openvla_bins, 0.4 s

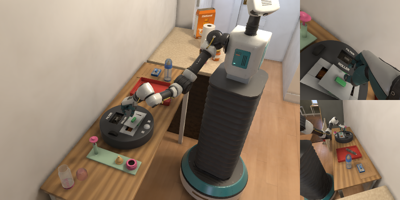R -128 83 1479, -2 78 63, -93 -25 28, 12, tips 16 27 125, 15 67 125, 7 43 71, -10 40 63, -22 40 56. Base. Camera 1126, 1 -78 -62

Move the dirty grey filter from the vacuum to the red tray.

79 123 150 131 123 134 29 128 128 128 128 128 128 128 128 130 128 128 130 129 128 130 128 128 128
